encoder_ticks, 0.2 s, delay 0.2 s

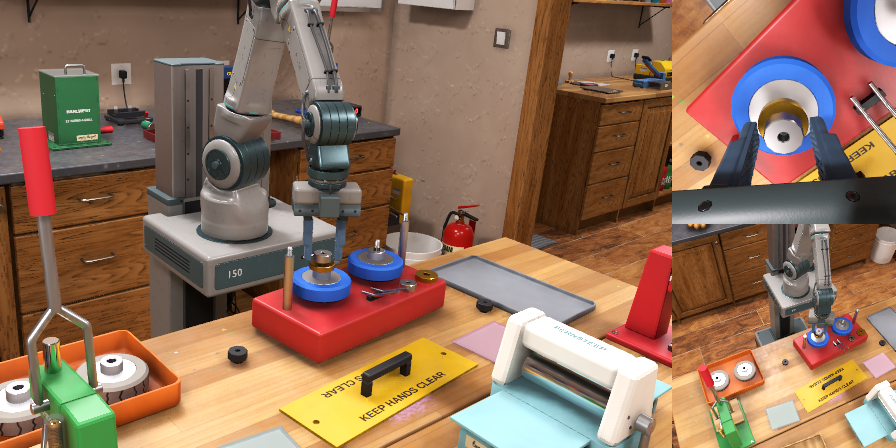R joints -19 11 -30 123 8 47 -166, 440 -60 145, 1 0 -100, 51 86 0, 41. Torso joints 541. Base. Camera 1319 -788 599, -72 61 -33, 63 77 7
1837,2175,1703,3451,2136,2580,162,41,541,0,0,2048

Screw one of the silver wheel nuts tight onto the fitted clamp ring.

1842,2175,1707,3451,2135,2579,137,1,541,0,0,2048
